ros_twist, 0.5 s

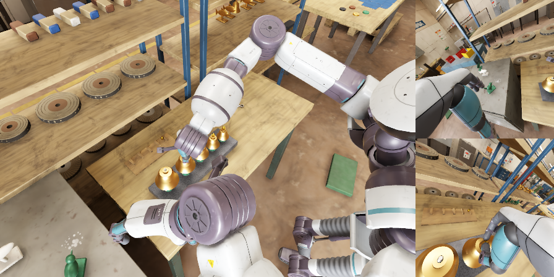R 714 4 161, 1 2 -100, 42 -91 -1, 0, tips 24 42 133, 28 71 136, 9 54 84. L 593 399 437, 0 -1 -100, -97 -24 0, 119, tips 21 14 152, 30 -130 154, 6 -130 154. Base. Camera 445 544 992, 20 -61 -77, -94 -34 3

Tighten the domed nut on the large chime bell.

right_twist: {linear: {x: -0.006, y: 0.002, z: -0.002}, angular: {x: -0.01, y: 0.01, z: -2.03}}
right_gripper: {position: 0.000}
right_thumb: {thumb_x: 0.000, thumb_y: 0.000, thumb_z: 0.000}
right_index: {index_x: 0.000, index_y: 0.000, index_z: 0.000}
right_middle: {middle_x: 0.000, middle_y: 0.000, middle_z: -0.006}
left_twist: {linear: {x: 0.000, y: 0.000, z: 0.000}, angular: {x: 0.00, y: 0.00, z: 0.00}}
left_gripper: {position: 0.119}
left_thumb: {thumb_x: 0.000, thumb_y: 0.000, thumb_z: 0.000}
left_index: {index_x: 0.000, index_y: 0.000, index_z: 0.000}
left_middle: {middle_x: 0.000, middle_y: 0.000, middle_z: 0.000}
cmd_vel: {linear: {x: 0.000, y: 0.000}, angular: {z: 0.000}}
